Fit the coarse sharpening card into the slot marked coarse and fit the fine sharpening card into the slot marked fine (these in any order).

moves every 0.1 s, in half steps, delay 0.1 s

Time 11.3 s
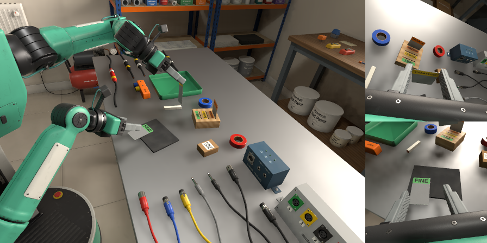C538 R464629403558555561577489437062e397644296 L505600430579562499520473406050e433587516

R487538519507520513500 L504494509537508501500
R490532514507518513500 L503494507533508502500
R496524509506516509500 L501494506529506503500
R499512504 L499494504516504501500
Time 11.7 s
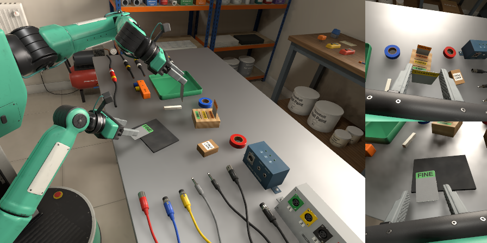C538 R463636407561557555568499427062e393650303 L506599432578562510515497401050e438582513

R498502500502502502500
hold
R498498498500500500500 L498498498500500500500
R496498501 L504498499
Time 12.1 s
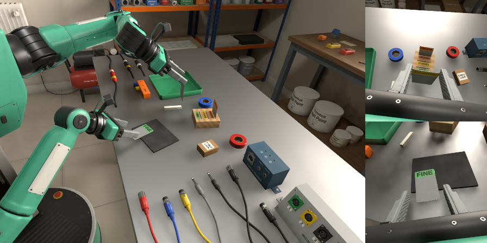C538 R463637407561557555567500426062e393650303 L506599432578562511514500401050e438582513

L537498503
L573500508
L592506511
L590514511502500498500
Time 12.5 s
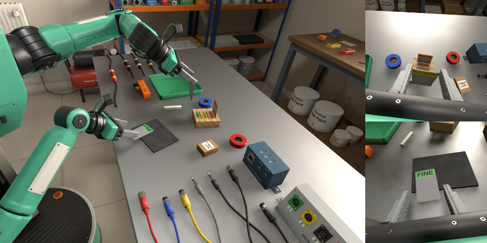C538 R463637407561557555567500426062e393650303 L520600434578562511514500401050e441579512

R498498498 L578534512
L561554509
L536566505
L513562502
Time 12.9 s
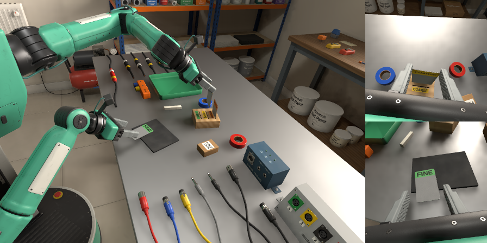C538 R463637407561557555567500426062e393650303 L534611435578562512514501401050e444577509

L500544502
L496522501
L496508501
hold
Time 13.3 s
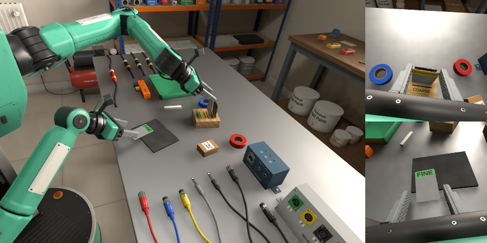C538 R463637407561557555567500426062e393650303 L534618436578561511514500401050e444577509

hold
hold
L491504496
L487512494
L491510496
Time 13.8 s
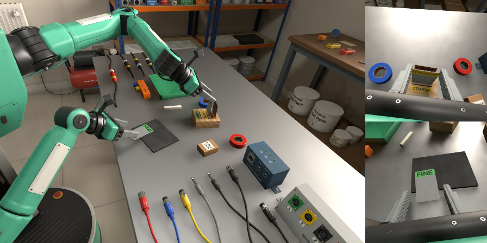C538 R463637407561557555567500426062e393650303 L533620435578561511514500401050e444577509

L498508498
L500510500
L500510500
L498510500e503492495
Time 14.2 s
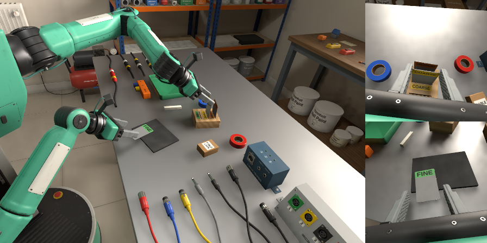C538 R463637407561557555567500426062e393650303 L533622435578562511514500401050e445577509

L498508500e503492495
Le502492498
L496498499
hold
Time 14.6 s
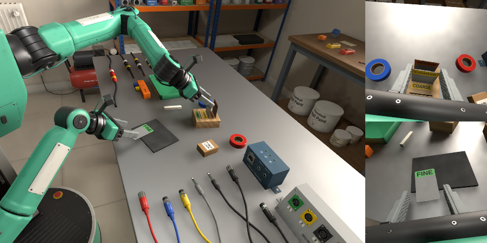C538 R463637407561557555567500426062e393650303 L533623435578561511514500401050e445576509

hold
R503506506 L498506498
R510516512 L498514498
R510522510500498500500 L498516500
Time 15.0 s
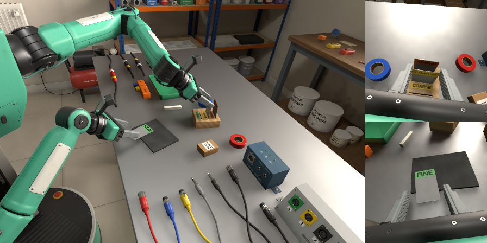C538 R464639408561557555567500426062e393650304 L533625435578561511514500401050e445576508

R505522505 L496514501
R500522502 L496512501
R500522502 L496514501
R500514502 L498516500
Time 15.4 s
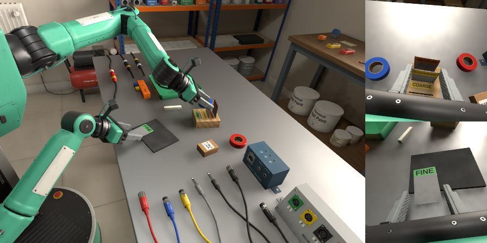C538 R465644409560557556568500427062e391652305 L533626435579560511514500401050e445576508

hold
hold
R500498500500500500480 L498514500499500504523
hold
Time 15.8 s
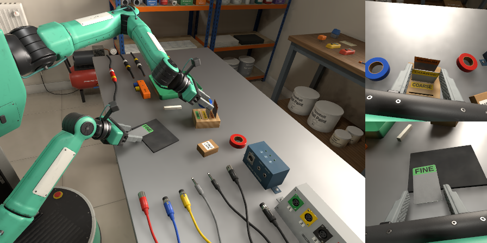C538 R465645410560557556568500427054e391652305 L533627435579561511514500401062e446576508

L500502500
hold
hold
hold
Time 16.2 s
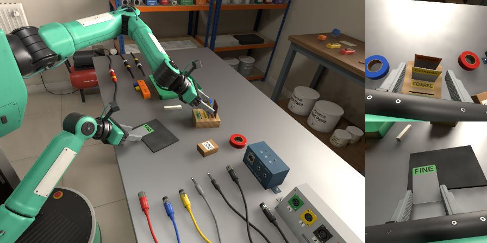C538 R466645409560557556568500427050e391652305 L533628435578561511514500401073e446576508

R498498498
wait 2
R498476500 L483470497
R498454500500498498500 L473444495498500500500
R500444498494486491500 L473440497485496499500
